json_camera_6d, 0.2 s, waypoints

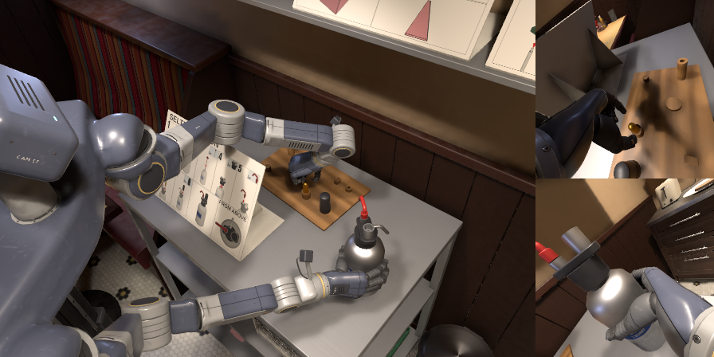R 241 197 1075, 52 -41 75, 85 29 -44, 90, tips 16 -10 123, 22 95 125, 5 95 126, -12 95 122, -27 90 109. L 113 -3 1314, 14 56 82, 97 10 -24, 29, tips 15 -16 124, 15 -77 125, 6 -43 74, -10 -41 66, -22 -39 60. Base. Camera 1902, -11 -69 -71
{"right": {"position": [0.241, 0.197, 1.075], "rotation": [0.037, -0.862, -0.505, 0.852, 0.291, -0.435], "gripper": 0.090, "thumb": [0.016, -0.010, 0.123], "index": [0.022, 0.095, 0.125], "middle": [0.005, 0.095, 0.126], "ring": [-0.012, 0.095, 0.122], "little": [-0.027, 0.090, 0.109]}, "left": {"position": [0.113, -0.003, 1.314], "rotation": [0.213, -0.823, 0.526, 0.967, 0.099, -0.237], "gripper": 0.029, "thumb": [0.015, -0.016, 0.124], "index": [0.015, -0.077, 0.125], "middle": [0.006, -0.043, 0.074], "ring": [-0.010, -0.041, 0.066], "little": [-0.022, -0.039, 0.060]}, "base": [0.000, 0.000, 0.000]}

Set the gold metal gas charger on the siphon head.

{"right": {"position": [0.241, 0.202, 1.082], "rotation": [0.051, -0.863, -0.503, 0.856, 0.297, -0.423], "gripper": 0.075, "thumb": [0.012, 0.034, 0.125], "index": [0.021, 0.070, 0.125], "middle": [0.005, 0.074, 0.124], "ring": [-0.012, 0.087, 0.123], "little": [-0.026, 0.088, 0.110]}, "left": {"position": [0.113, 0.000, 1.317], "rotation": [0.214, -0.823, 0.526, 0.966, 0.100, -0.237], "gripper": 0.023, "thumb": [0.015, -0.021, 0.124], "index": [0.014, -0.073, 0.125], "middle": [0.006, -0.043, 0.074], "ring": [-0.010, -0.041, 0.065], "little": [-0.021, -0.039, 0.059]}, "base": [0.000, 0.000, 0.000]}
